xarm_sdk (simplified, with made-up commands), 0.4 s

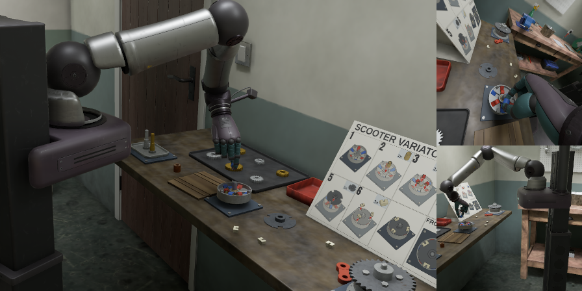R 524 -123 115, 12 -10 -99, -70 -72 -1, 2, tips 15 35 124, 16 58 126, 6 45 63, -10 43 56, -22 41 51. Base. Camera -611 -820 624, 79 52 -33, 57 -82 7
arm.set_servo_cartesian([524.0, -122.9, 115.3, -179.5, -9.0, -44.2])
arm.set_gripper_position(14)
arm.move_thumb(15.3, 35.2, 124.4)
arm.move_index(16.1, 58.2, 125.5)
arm.move_middle(6.4, 45.3, 63.1)
arm.move_ring(-9.8, 43.0, 55.8)
arm.move_little(-21.9, 41.5, 51.0)
base.move(0.0, 0.0, 0.0)

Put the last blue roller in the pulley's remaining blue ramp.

arm.set_servo_cartesian([516.8, -165.4, 79.1, -179.8, -3.1, -49.5])
arm.set_gripper_position(0)
arm.move_thumb(16.2, 46.9, 120.3)
arm.move_index(17.9, 46.3, 121.5)
arm.move_middle(6.3, 45.3, 62.9)
arm.move_ring(-9.9, 43.5, 55.5)
arm.move_little(-21.5, 41.5, 51.0)
